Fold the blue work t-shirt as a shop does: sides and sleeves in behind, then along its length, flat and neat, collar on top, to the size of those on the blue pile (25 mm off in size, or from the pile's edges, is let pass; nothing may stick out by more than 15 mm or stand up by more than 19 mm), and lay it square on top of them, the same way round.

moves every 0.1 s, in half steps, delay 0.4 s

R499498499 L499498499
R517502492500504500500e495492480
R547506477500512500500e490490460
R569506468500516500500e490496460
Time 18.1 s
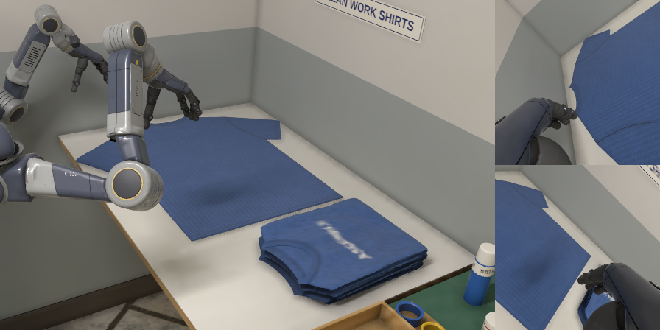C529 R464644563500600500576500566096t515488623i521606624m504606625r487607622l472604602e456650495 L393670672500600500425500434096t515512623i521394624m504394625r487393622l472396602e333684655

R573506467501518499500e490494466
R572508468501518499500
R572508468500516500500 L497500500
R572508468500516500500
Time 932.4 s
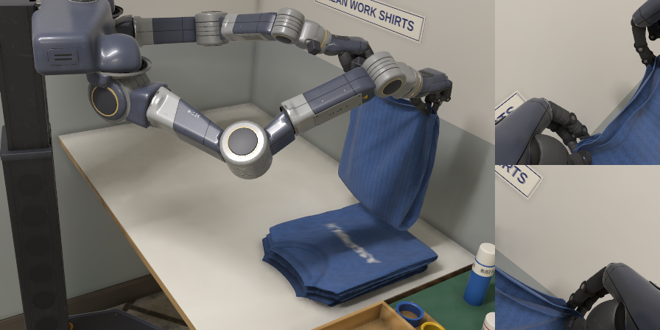C529 R611624555541585533567448553001t516538624i524555626m506554626r490543556l478542551e508630501 L583624596552585506415552490002t518462624i527444625m506446625r490457556l478458551e482614650

R519508485500502497500 L516506482
R515516486 L512516486
R510520490 L506520489499502499500
R503512494 L502514496
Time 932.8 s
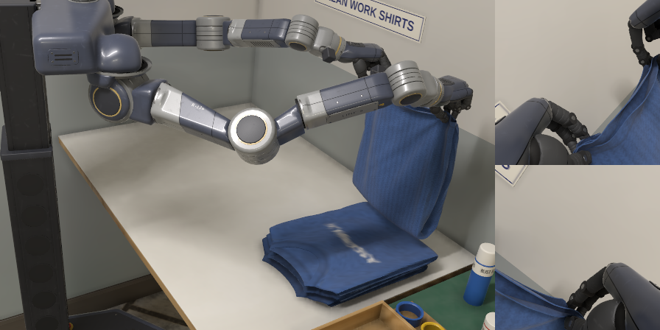C529 R620626549540585534566447553001t516538624i524555626m506554626r490543556l478542551e511625507 L590626590552585506415553491002t518462624i527444625m506446625r490457556l478458551e483614638

hold
R494498503 L494498503
hold
hold
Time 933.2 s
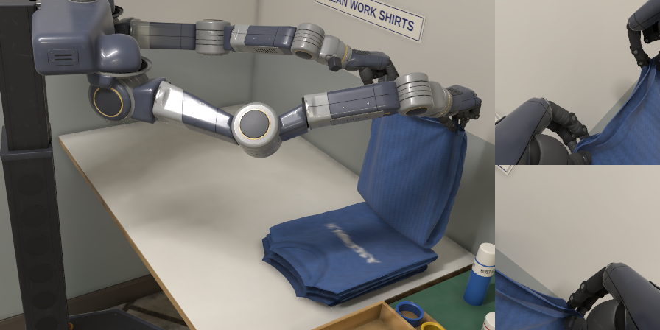C529 R624630546541585533566447553001t516538624i524555626m506554626r490543556l478542551e513623510 L593630587553585505415553492002t518462624i527444625m506446625r490457556l478458551e484615632

hold
hold
hold
R491496503i494477489
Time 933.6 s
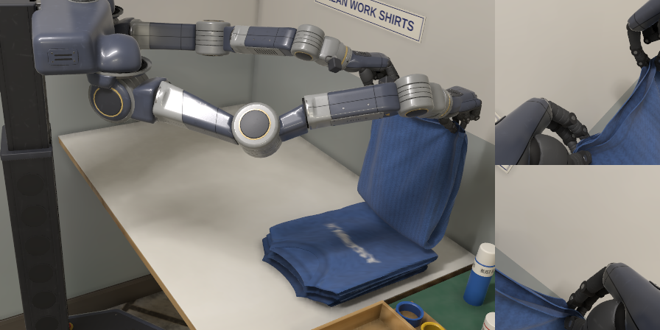C529 R624630546542585533566447553001t516538624i524555626m506554627r490543556l478542551e513624511 L593630587553585505416553492002t518462624i527444625m506446625r490457556l478458551e484615632

L493496504
R493496501
hold
R494496503m498478487
hold
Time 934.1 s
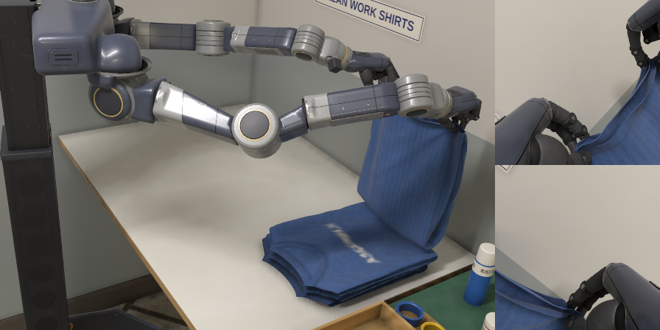C529 R623630546542585533566447553001t517538624i525555626m506554627r490543556l478542551e513624510 L593630587553585505416553492002t518462624i527444625m506446625r490457556l478458551e484616632

hold
hold
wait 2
R494506503 L496506501
R494514503 L496514501
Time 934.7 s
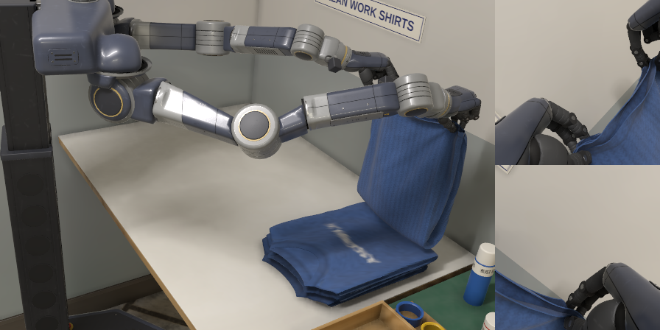C529 R623630546542585533566447553001t517538624i526554626m506554627r490543556l478542551e513624510 L593630587553585505416553492002t518462624i527444625m506446625r490457556l478458551e484616633

R494518500 L494520503
R494520500 L494520503
R493520501 L494520503
R493520501 L494520500e503504497
R492520500 L492520500
R487518498 L490518498
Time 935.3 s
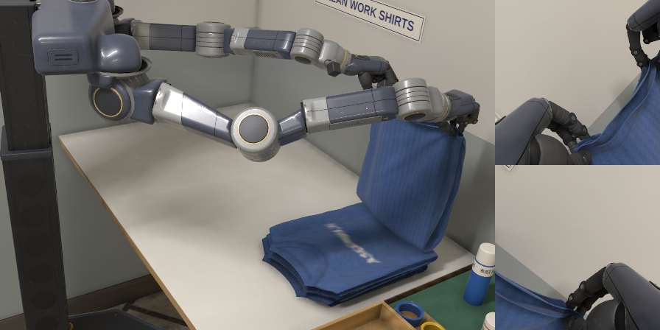C529 R623632546542585533566447553001t517538624i526554626m506554627r490543556l478542551e512626510 L593633587553585505416553492002t518462624i527444625m506446625r490457556l478458551e484617633

R482520495 L486520497
R478520491501498499500 L480520494500500497500
R472520488e484526477 L476520492
R469518488 L475520491
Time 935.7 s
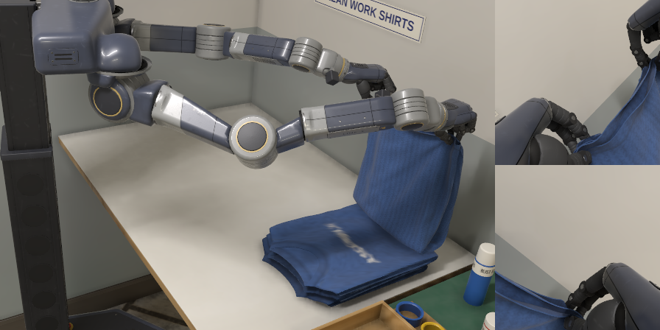C529 R623637546542585533566447553001t517538624i526554626m506554627r490543556l478542551e512630509 L593638586553585505416553492002t518462624i527444625m506446625r490457556l478458551e484619634

R468518486 L475520488
R469520485501500499500 L473520489
R471522486 L475522491
R472524488 L475524491500500497500
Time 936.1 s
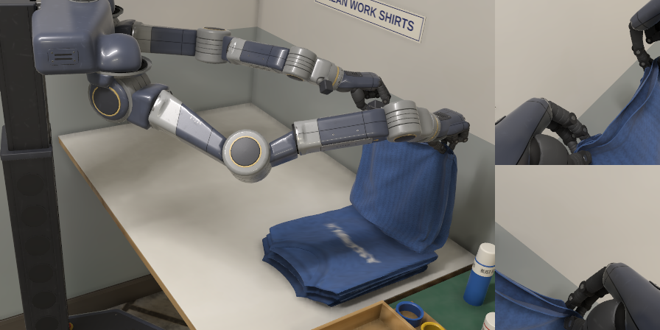C529 R619642544542584534566446553001t517538624i526554626m506554627r490543556l478542551e508636504 L590642585554584505416554492002t518462624i527444625m506446625r490457556l478458551e484622636

R472524488501500499500 L476522489
R472522488 L476524489
R472522488 L476524489
R472524488501500499500 L475524488500500497500e500510497
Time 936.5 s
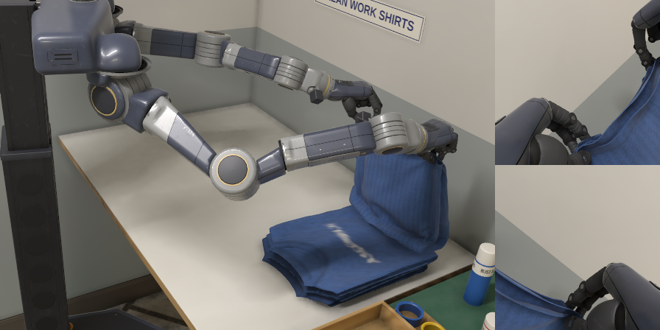C529 R613647540543584534565445552001t517538624i526554626m506554627r490543556l478542551e503643499 L585647582554584505416554492002t518462624i527444625m506446625r490457556l478458551e483625638

R471524486 L473524489
R471524486e476522489 L473524489
R472524488500498497500e476520489 L473524489501500499500
R472524488 L475524488500500497500
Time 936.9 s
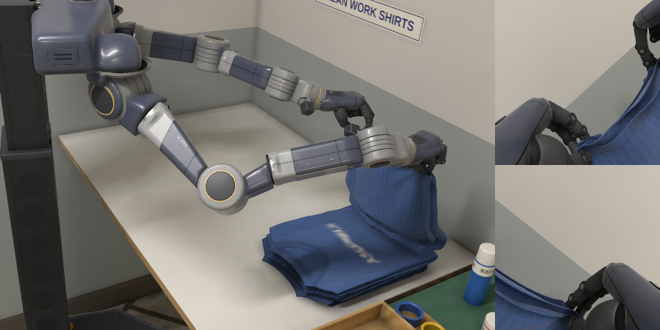C529 R608653537543583535565444552001t517538624i526554626m506555627r490543556l478542551e498650496 L580653579555583505417555492002t518462624i527444625m506446625r490457556l478458551e483629639

R471524486501500499500 L475524488
R472524488501500499500 L473526489500500497500
R474524486501500499500 L473526489
R472524488501500499500 L475524488500500497500
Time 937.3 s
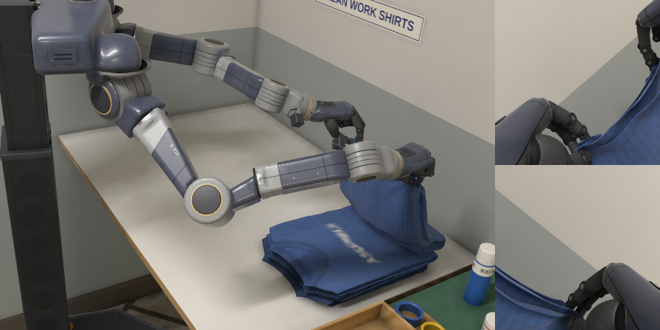C529 R602659534544582535564443552001t517538624i526554626m506555627r490543556l478542551e492656493 L575659577556583506418557492002t518462624i527444625m506446625r490457556l478458551e482631639

R472522488501500499500 L475522488
R474522486501498499500 L475522488500500497500
R474522486501498499500 L475524488
R473524489501500499500 L475524488500500497500e497510491
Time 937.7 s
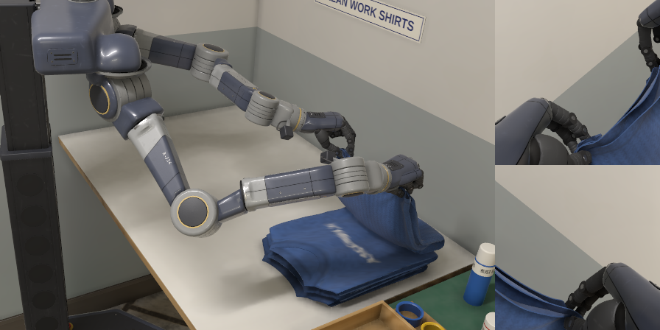C529 R597664531545581536564442551001t517538624i526554626m506555627r490543556l478542551e486662492 L571665574558582506419558492002t518462624i527444625m506446625r490457556l478458551e482635639

R476522489 L475522491e497508494
R476520489501500499500 L476520492500500497500e497512491
R476518489 L478520491e497510491
R478518491500500497500 L479520489e496512490
